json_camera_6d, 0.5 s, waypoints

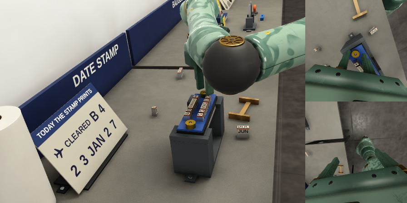R 570 -450 1033, 15 87 47, 97 -3 -25, 110. L 142 -38 837, 14 88 46, 41 37 -83, 36. Base. Camera 535, -14 -87 -47
{"right": {"position": [0.570, -0.450, 1.033], "rotation": [0.205, -0.492, 0.846, 0.967, -0.029, -0.251], "gripper": 0.110}, "left": {"position": [0.142, -0.038, 0.837], "rotation": [0.902, -0.307, 0.302, 0.406, 0.373, -0.834], "gripper": 0.036}, "base": [0.000, 0.000, 0.000]}

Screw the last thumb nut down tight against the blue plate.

{"right": {"position": [0.570, -0.450, 1.033], "rotation": [0.205, -0.492, 0.846, 0.967, -0.029, -0.251], "gripper": 0.110}, "left": {"position": [0.144, -0.027, 0.843], "rotation": [0.711, -0.413, 0.570, 0.689, 0.245, -0.682], "gripper": 0.014}, "base": [0.000, 0.000, 0.000]}
